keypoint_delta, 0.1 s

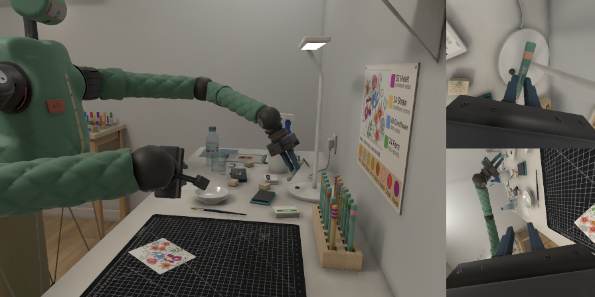R -100 253 820, 17 34 93, -6 94 -33, 28. L 269 359 1258, 47 87 -19, 67 -48 -56, 15. Base. Camera 457, 0 22 97, 100 0 0

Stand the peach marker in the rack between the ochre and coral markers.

R500500500500500499500500499 L467502448511490504537478492 B500500500
